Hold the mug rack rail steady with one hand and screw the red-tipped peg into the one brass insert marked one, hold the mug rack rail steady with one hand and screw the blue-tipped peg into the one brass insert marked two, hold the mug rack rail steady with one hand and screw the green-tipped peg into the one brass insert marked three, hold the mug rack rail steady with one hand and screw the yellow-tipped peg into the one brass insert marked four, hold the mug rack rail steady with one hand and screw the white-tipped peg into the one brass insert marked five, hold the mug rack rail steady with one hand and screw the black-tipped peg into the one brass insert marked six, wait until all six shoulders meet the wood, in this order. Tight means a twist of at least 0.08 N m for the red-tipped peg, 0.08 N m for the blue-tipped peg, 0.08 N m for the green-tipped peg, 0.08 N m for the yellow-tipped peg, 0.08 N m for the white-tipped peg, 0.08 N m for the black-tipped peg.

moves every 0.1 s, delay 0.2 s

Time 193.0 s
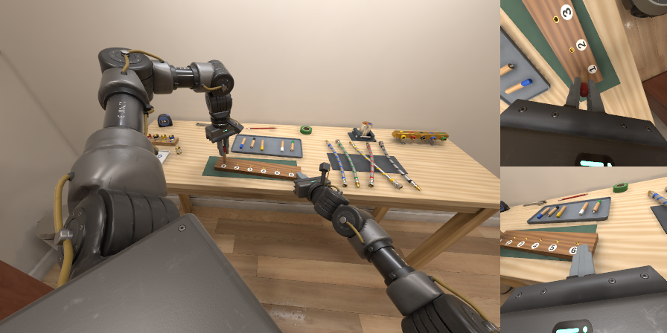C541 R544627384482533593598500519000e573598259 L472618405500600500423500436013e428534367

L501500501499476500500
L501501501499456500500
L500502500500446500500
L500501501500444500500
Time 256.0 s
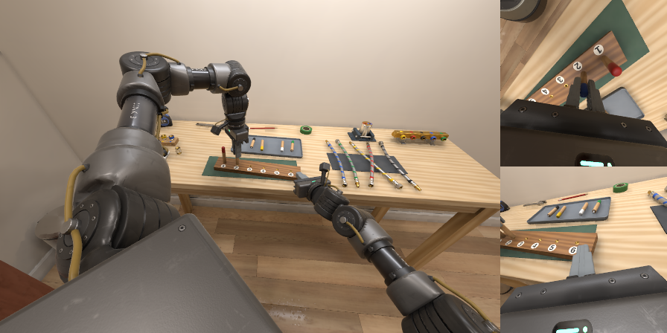C541 R544627384482533593598500519000e573598259 L485618402499600499464500593013e437537371

L500501501500556499500e501494499
L500501501500557500500
L500501501499556500500
L500501501499556500500
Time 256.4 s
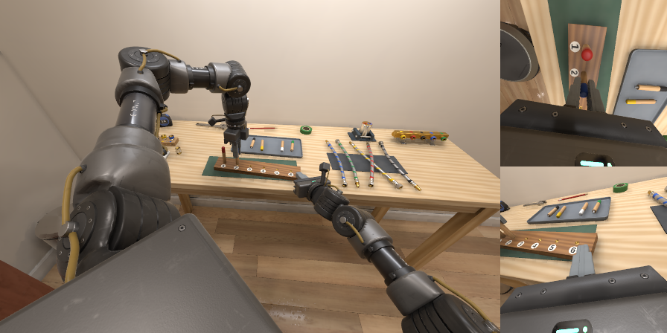C541 R544627384482533593598500519000e573598259 L485618402500600500535500594013e437534370

L500501501499556500500e502494499
L500501501499556500500
L500501500499557500500e500500500
L500501500499557500500
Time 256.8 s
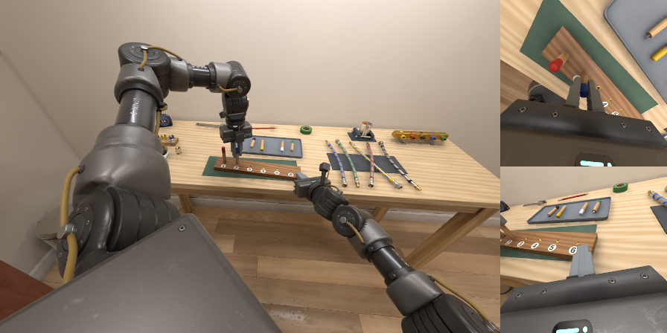C541 R544627384482533593598500519000e573598259 L485618403500600500596500527013e437532370

L500501500499557500500
L501501501499556500500e502502501
L501501501499556500500
L500501501499557500500
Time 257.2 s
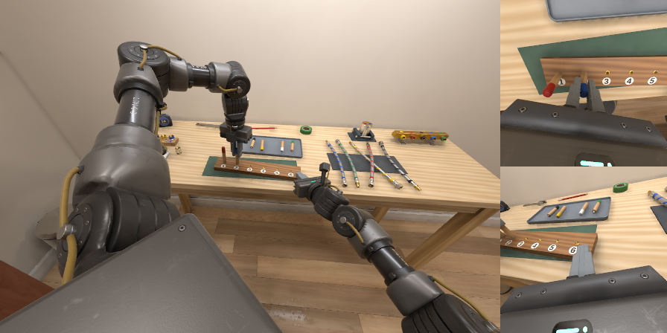C541 R544627384482533593598500519000e573598259 L485618402500600500585500448013e437532370

L500501501499557500500
L500501501499556500500e500501500
L501501500499556500500
L501501500499557500500
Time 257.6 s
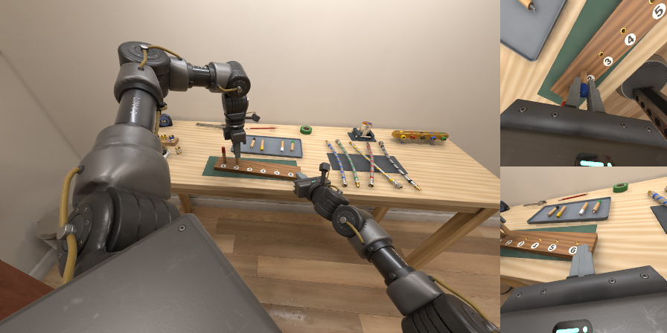C541 R544627384482533593598500519000e573598259 L485618403500600500518500402013e437532370

L501501500499557500500e499501500
L500501500499557500500
L500501500499553500500
L500501500499533500500
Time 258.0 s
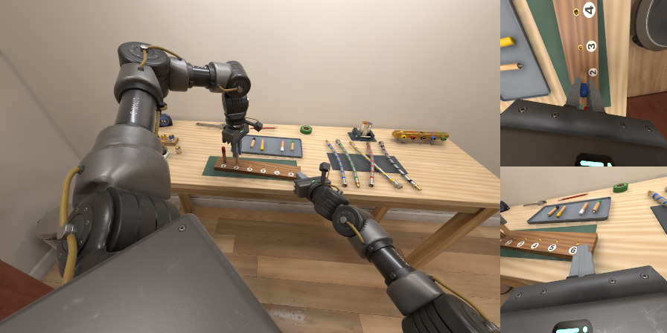C541 R544627384482533593598500519000e573597259 L485618402500600500448500415013e437532370

L501501500499512500500
hold
hold
L501501501499499500514
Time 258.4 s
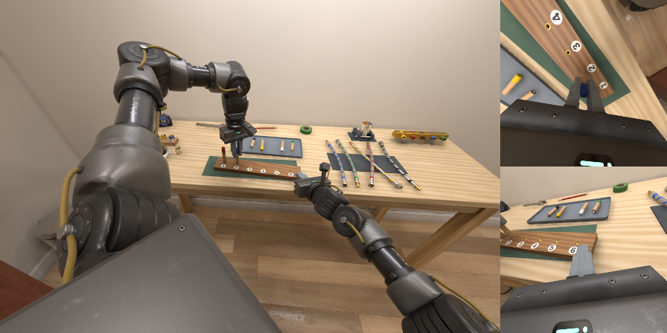C541 R544627384482533593598500519000e573597259 L485618402500600500413500451013e437532370

L500501501499495500510
L500501500499476500500
L501501500499456500500
L501501501500445501500e500503501
L500501501500444501500
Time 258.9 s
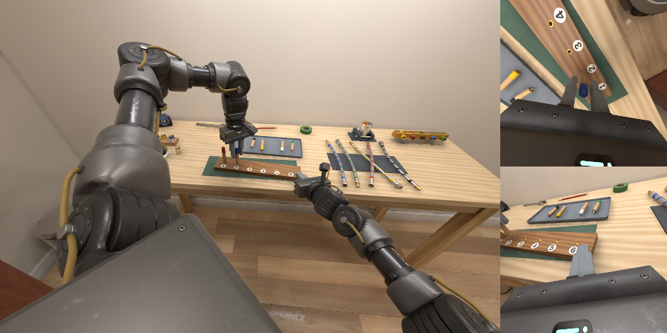C541 R544627384482533593598500519000e573597259 L485618402500600499421500439026e437533370

L500500501500443500500
L500501501500443500500
L500501501500444501500e500502500
L501501501500445501500
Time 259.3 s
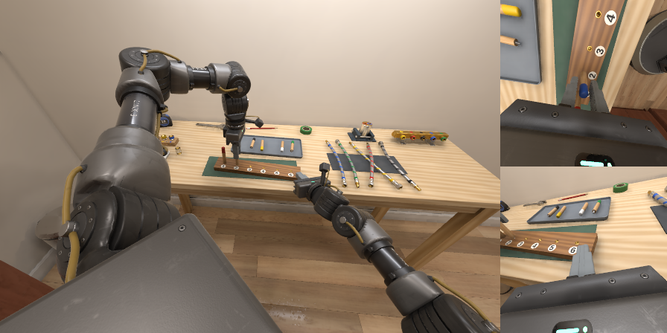C541 R544627384482533593598500519000e573598259 L485618402500600499491499400023e436535370

L501500500500444501500
L501500500500444500500
L500501501501443500500
L500501501500444501500e499501500
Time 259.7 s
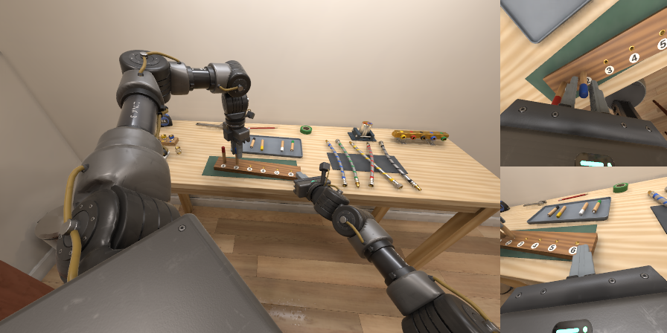C541 R544627384482533593598500519000e573597259 L485618402500600499567500426023e437536371

L500501501500444501500
L501500501500444501500
L501501500500443500500e501498500
L501501501500443500500
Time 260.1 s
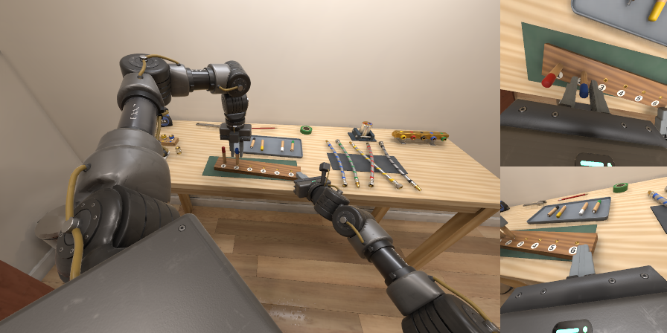C541 R544627384482533593598500519000e573597259 L485618402500600499600500499023e436538371

L501501501500444500500
L500501500500444501500e499502500
L500501501500444501500e501495499
L501500501500445500500
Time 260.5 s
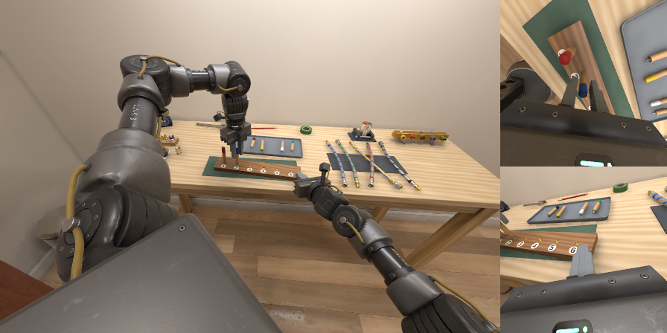C541 R544627384482533593598500519000e573598259 L485618402500600499568500574023e436539371

L500500500500444500500
L499502500500443501500e499501500
L500501501500443501500e502496500
L502500501500444500500
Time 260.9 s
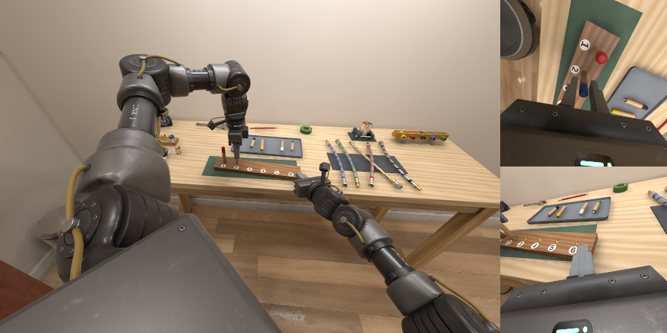C541 R544627384482533593598500519000e573597259 L485618402500600500492500600023e436538371

L501500501500444500500e500500500
L500501501500444500500
L500501501500444500500
L500501500500447500493
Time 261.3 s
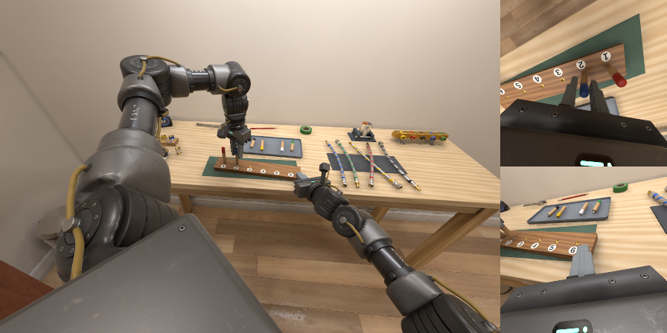C541 R544627384482533593598500519000e573598259 L485619402500600500420500560023e436538371

L500501501500466500500e501499500
L501501501500490500500
L501500500500520500494
L501501500499544500500
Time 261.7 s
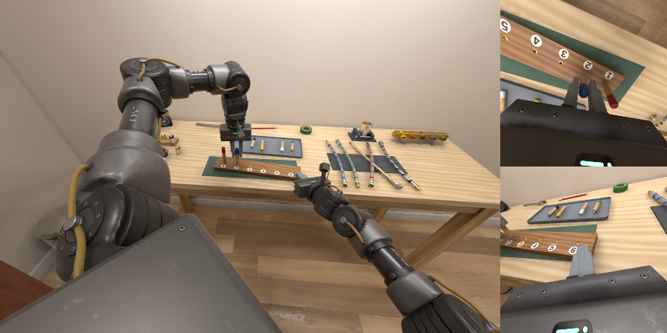C541 R544627384482533593598500519000e573598259 L485619402500600500400500496016e436539371

L500501501499555500495
L500501501500557500500
L500501501500556500495e501494499
L500501501499556500500
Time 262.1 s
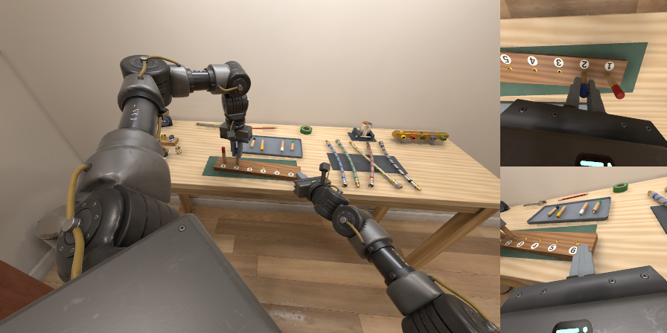C541 R544627384482533593598500519000e573598259 L485618402500600499407500535013e436538371

L500501501500556500500
L500501501500556500500
L500501501499556500500e502494499
L500501501499557500500
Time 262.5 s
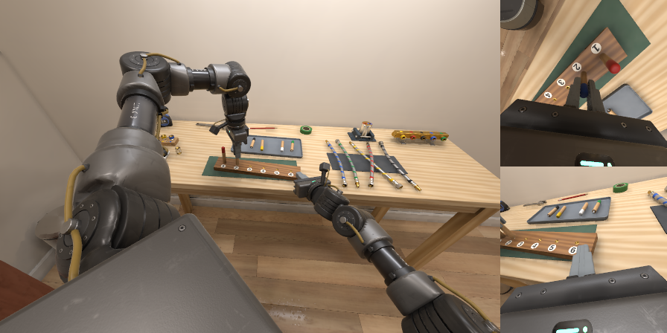C541 R544627384482533593598500519000e573598259 L485618402500600500464500593013e436537371

L500501501499557500500
L500501501499557499500e501494499
L500501501499556499500
L500501501499556500500
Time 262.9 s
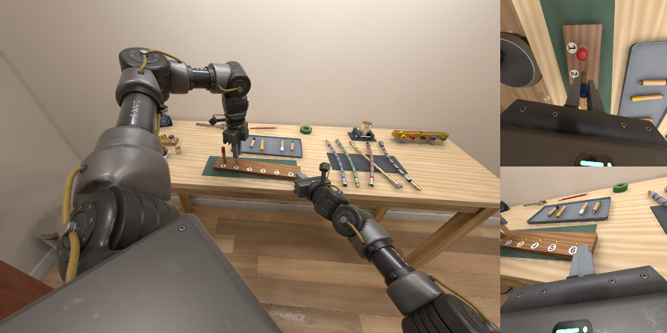C541 R544627384482533593598500519000e573597259 L485618402499600500553500585013e437535370

L500501501499556500500
L500501501499557500500
L501501501499556500500
L501501501499556500500
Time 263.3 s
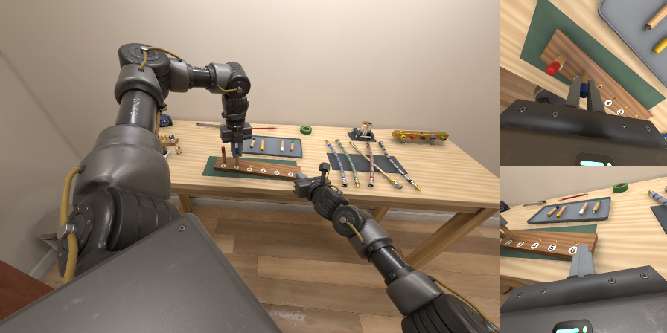C541 R544627384482533593598500519000e573598259 L485619402500600500598500518013e437533370

L501501501499556500500e500504501
L500501501499556500500
L500501501499557500500
L501501500499557500500
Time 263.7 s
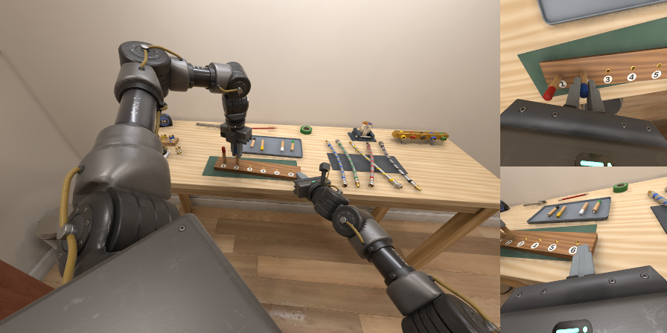C541 R544627384482533593598500519000e573598259 L485619402500600500579500439013e438533370

L501501500499556500500e500501500
L501501500499557500500
L501501500499557500500
L501501500499556500500
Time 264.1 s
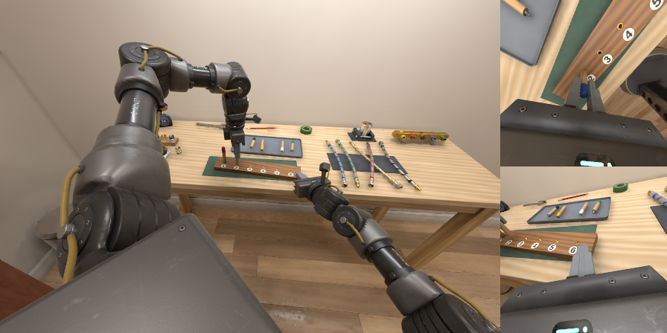C541 R544627384482533593598500519000e573598259 L485619402499600500509500400013e437533370

L501501500499557500500
L501501500499552500500
L501501500499533500500
L501501500499513500500
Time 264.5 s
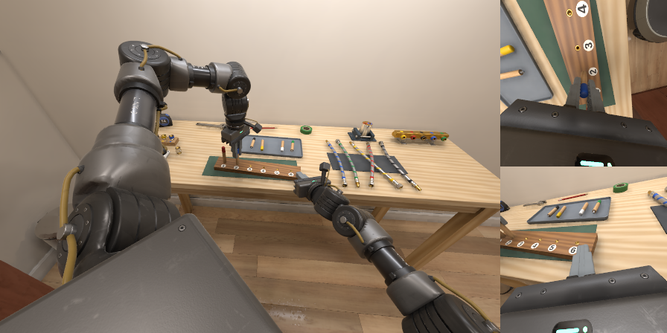C541 R544627384482533593598500519000e573597259 L485618403500600500432500427013e438532370

hold
hold
L501501500499499500515
L501501500499495500510
